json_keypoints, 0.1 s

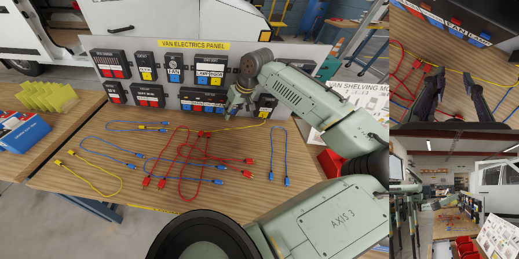R 741 -78 131, 23 11 -97, 42 -91 0, 36. Base. Head 8 46. Camera 236 12 531, 69 10 -72, 15 -99 0
{"arm": {"points": [713.6, -90.5, 246.8, 729.5, -52.2, 130.8, 753.4, -103.3, 130.8]}, "base": [0.0, 0.0, 0.000], "head": [0.146, 0.802]}

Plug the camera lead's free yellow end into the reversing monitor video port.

{"arm": {"points": [712.8, -37.1, 245.8, 721.8, 3.5, 129.8, 754.2, -42.7, 129.8]}}
